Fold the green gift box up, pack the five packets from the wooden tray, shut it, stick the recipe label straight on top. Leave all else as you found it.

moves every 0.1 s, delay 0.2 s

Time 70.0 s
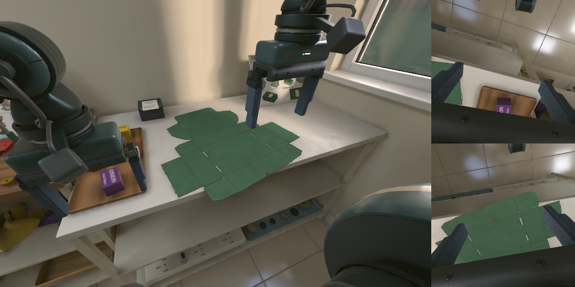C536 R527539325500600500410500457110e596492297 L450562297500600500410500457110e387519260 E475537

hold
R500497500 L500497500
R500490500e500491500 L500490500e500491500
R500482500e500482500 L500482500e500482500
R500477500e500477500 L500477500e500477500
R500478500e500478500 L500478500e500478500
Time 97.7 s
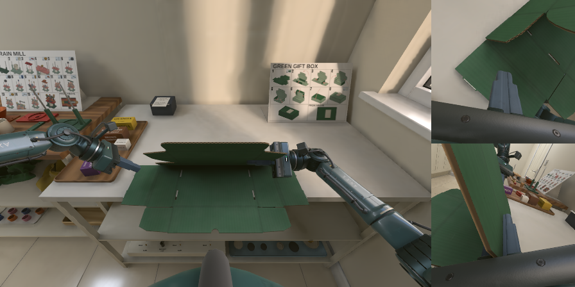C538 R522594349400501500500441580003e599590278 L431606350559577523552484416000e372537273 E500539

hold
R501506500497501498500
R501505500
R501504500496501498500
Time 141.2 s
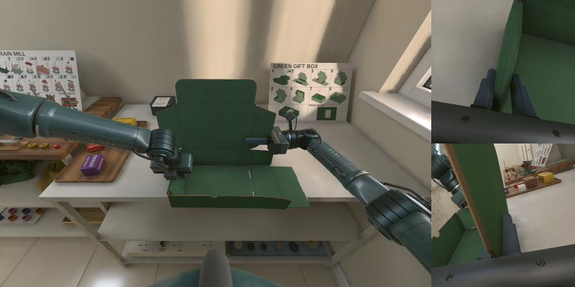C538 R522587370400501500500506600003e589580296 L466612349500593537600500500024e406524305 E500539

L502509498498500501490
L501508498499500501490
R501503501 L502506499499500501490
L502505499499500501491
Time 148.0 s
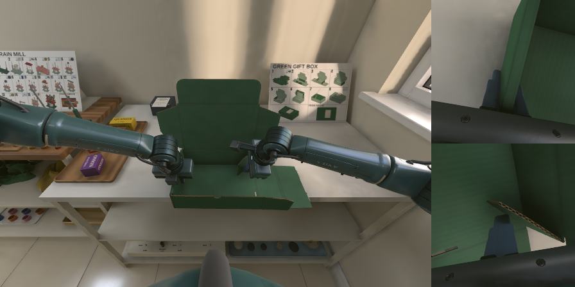C538 R526610354476590536500463593000e603561296 L466617347499594534600501500009e405530305 E500539

R531497502485511516500
R524494492483526503500
R519493486482533495500
R519495485481535493500
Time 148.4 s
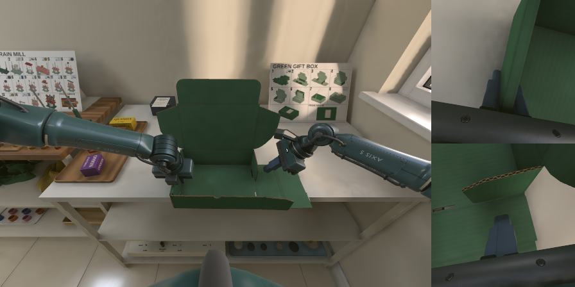C538 R543610354448584516513490599000e615560283 L466617347499594534600501500009e405529305 E500539

R516496487482536492500
R514497488483536491500
R512498489485536489500e498489507
R510499489486537488500
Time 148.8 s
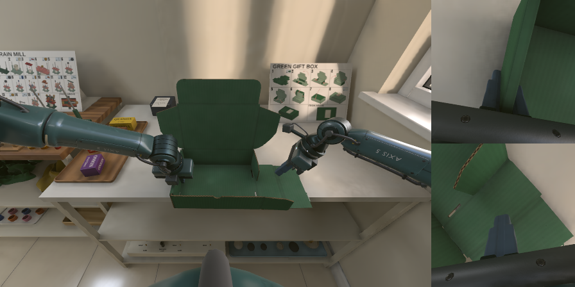C538 R550607348462591515555509583000e618556282 L466617347499594534600501500009e405530305 E500539

R508499489487537488500
R507500485487536488500
R509501475489533489500
R511503463491529490500
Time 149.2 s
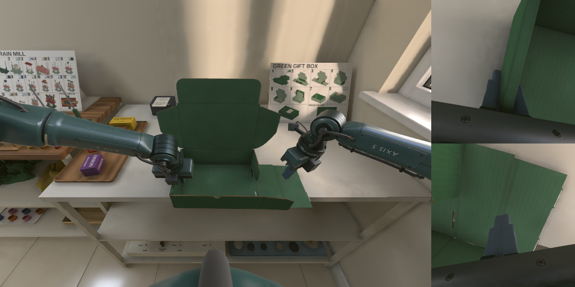C538 R555606342487599508594509534000e615552286 L466616347499594534600501500009e405529305 E500539

R512506451495518494500
R511507447
R507505465500501500500
R502502488
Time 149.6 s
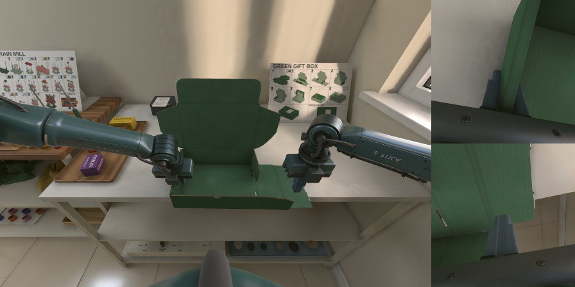C538 R559607328500600500600500501000e618552282 L466616347499594534600501500009e405529305 E500539

hold
R500501501
R497502498
R481508487
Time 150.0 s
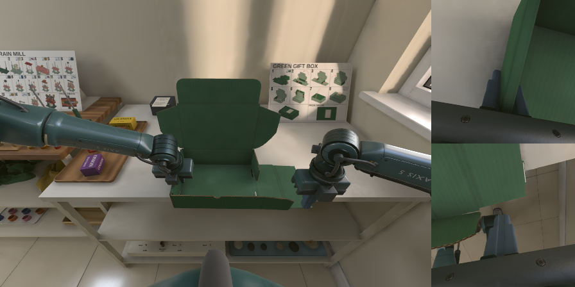C538 R561609319500600500600500500000e622552276 L466616347499594534600501500009e405529305 E500539

R465513480500501500500
R467509499e481509525
R478501526499500500500e478503529
R486496542498500500500e478500528
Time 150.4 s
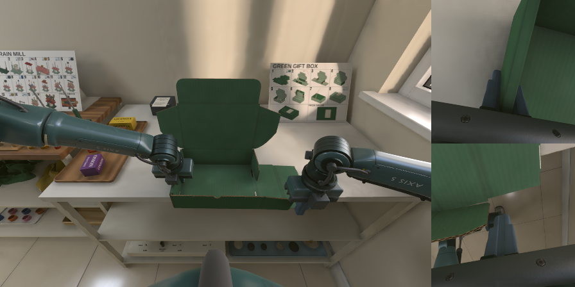C538 R553612314500600500600500500000e620554279 L466616347499594534600501500009e405529305 E500539

R488496544498500500500e478499526
R482497540498500500500e472501528
R473497534497500500500
R464498524
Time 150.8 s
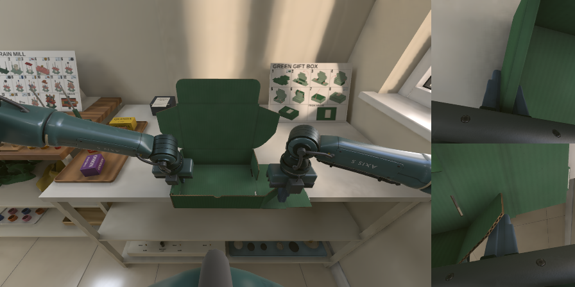C538 R546611328501600498600499499000e610555291 L466617347499594533600501501009e405529305 E500539

R458500514498500500500
R456501500497500500500
R458502488
R464503477498500500500
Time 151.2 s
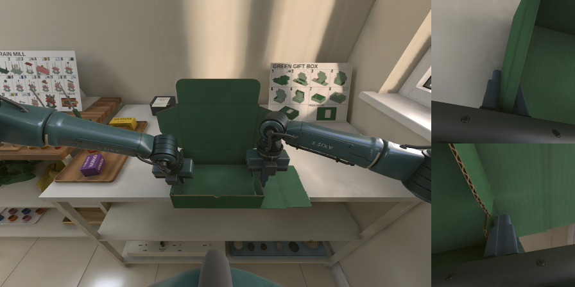C538 R532610338501600494600499499000e595557303 L466617347499594534600501501009e405529305 E500539

R472503473498500500500
R484502482
hold
hold
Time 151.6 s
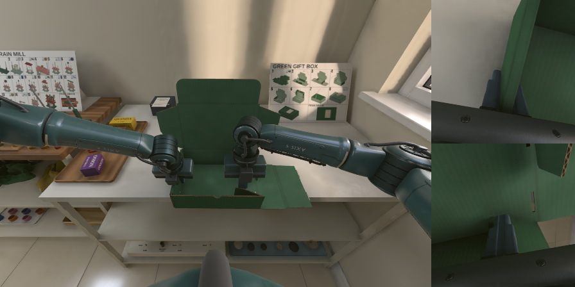C538 R515611329501599490600499500000e585559308 L466617347499594534600501500009e405529305 E500539

R502501503
R514499515
R528498528502500500500
R539498527503500500500
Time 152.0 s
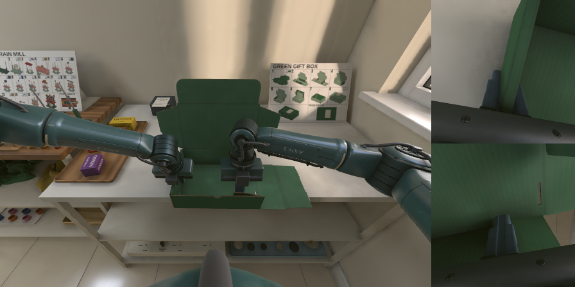C538 R515611328501599490600499499000e585559308 L466617347499594534600501500009e405529305 E500539

R544499516503500500500
R547499502503500500500
R546500492504500502500
R546500488509498513500
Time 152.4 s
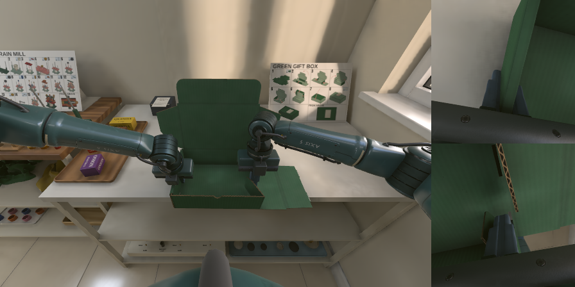C538 R530610338501600493600499499000e594557303 L466617347499594534600501500009e405529305 E500539

R546498489515496524500
R547496489518495529500
R545494489518495529500
R542495491515495526500
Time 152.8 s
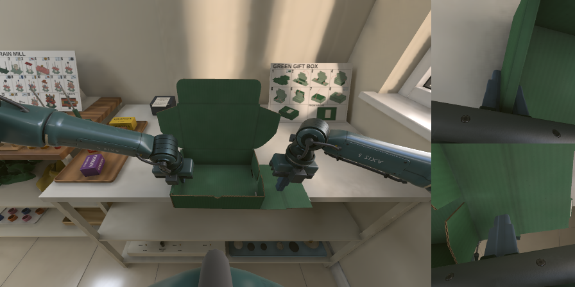C538 R549610334482598506598517503000e617556283 L466617347499594534600501500009e405529305 E500539

R538498492513495524500
R536502492510495523500
R534508490506494522500
R532512490503493522500
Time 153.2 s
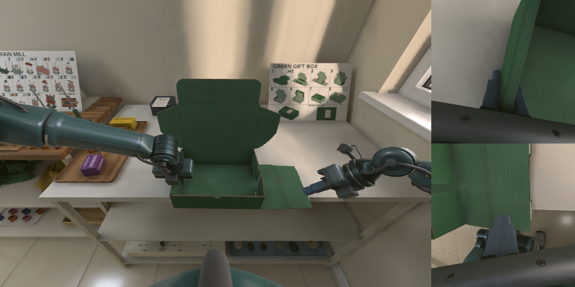C538 R567608330445580524584552518000e631547252 L466617347499594534600501500009e405529305 E500539

R522509493502494517500
R509503498
hold
R498500500500500500500
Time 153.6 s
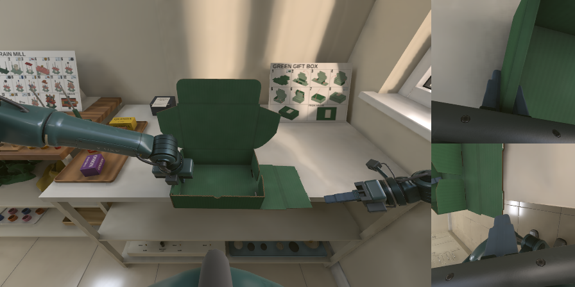C538 R581612326422558523562573528000e632546247 L466617347499594534600501500009e405529305 E500539

hold
hold
R498509500500500501500
R495522498500499503500
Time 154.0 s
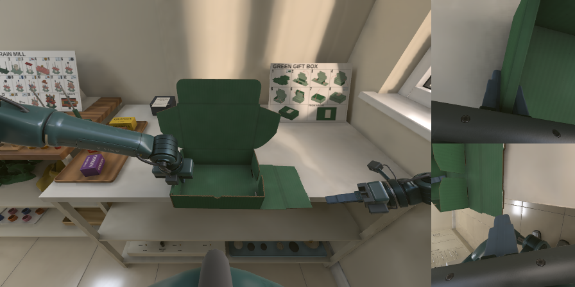C538 R581611326422558523562573528000e632546247 L466617347499594534600501500009e405529305 E500539

R491527498500499504500
R487524498500499503500
R481515500
R476505500
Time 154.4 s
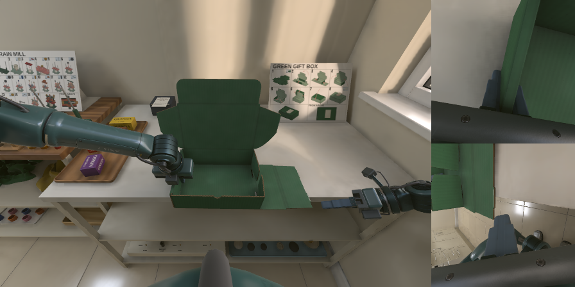C538 R578620325419555522559576529000e631551250 L466617347499594534600501500009e405529305 E500539

R478488502
R484469503500500500512
R487458506
R486457508500500500528
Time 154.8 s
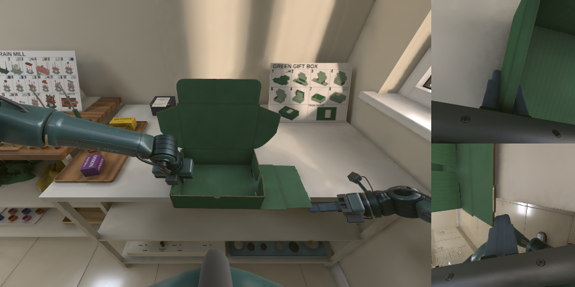C538 R569618325419554522558576529000e631550250 L466617347499594534600501500009e405529305 E500539

R480461517
R474466527499500501526e496505521
R473476528499500501500
R476485524
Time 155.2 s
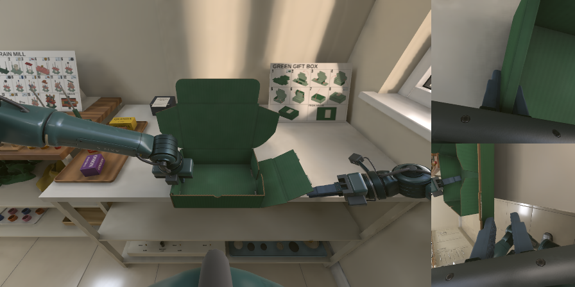C538 R563603328419554522559576529027e632548250 L466617347499594534600501501009e405530305 E500539

R478491520
R478493519500501500516
R477495518
R476498516500500499500
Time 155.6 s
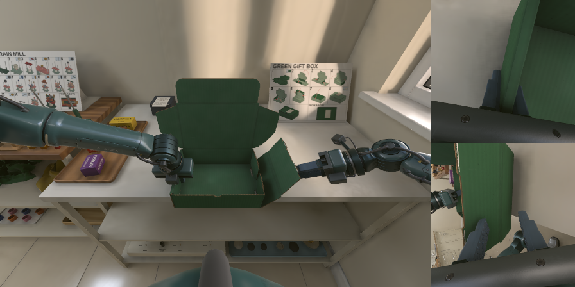C538 R552594339418554521558576528049e628552263 L466616347499594533600501501009e405529305 E500539

R475500515
R475501515500501499493
R469502513500502498500
R460506509500502496500
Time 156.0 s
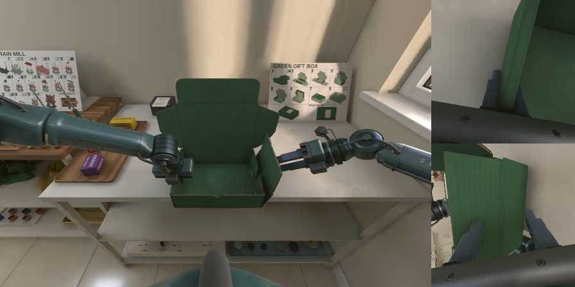C538 R541593346419555521559576528060e624555272 L466616347499594533600501501009e405529305 E500539

R465508504500503491507
R480508502500505486510
R491508500500506485500e494484514
R496508500500506487500e494486512
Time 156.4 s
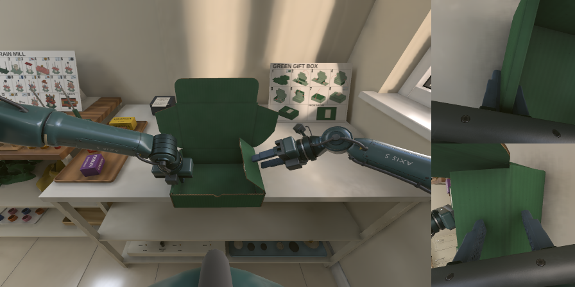C538 R529595348423560523564572527057e619555279 L465616347499594533600501502009e405529305 E500539

R498507500500505488500
R498508499499504488500
R498511499499505487500
R498516499499505485496
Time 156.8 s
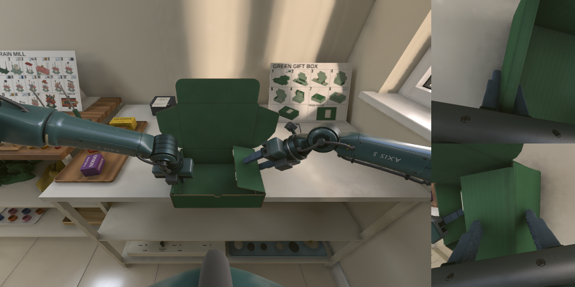C538 R526597348438573529579558521063e617550285 L466616347499594534600501501009e405529305 E500539

R499519498499505485500
R500520498500505485488
R502520498500506485500
R501519497499506486490
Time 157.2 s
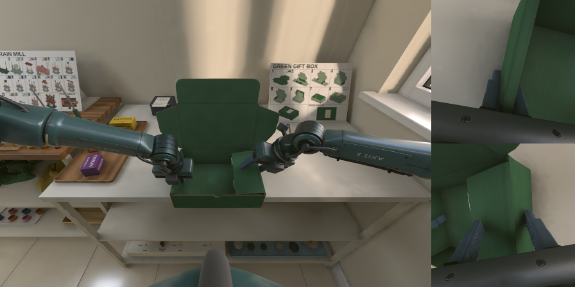C538 R525602348456584532590541515059e612548290 L466617347499594533600501501009e405529305 E500539

R503518497498506486490
R502518496498505487490
R504516497498504487490
R503512497498504489493e485498512
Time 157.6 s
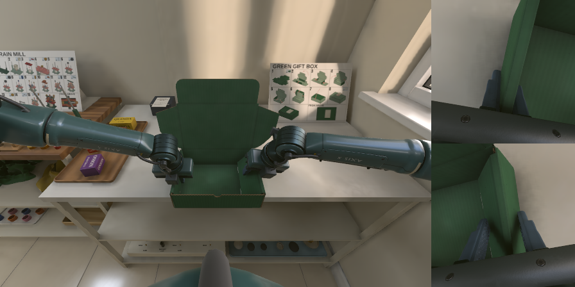C538 R527609347481591536598518506038e604547298 L466617347499595533600501501009e405530305 E500539

R506508498499504491500e488496509
R508506498499503493500
R509505498498502495490
R509505499498501497472
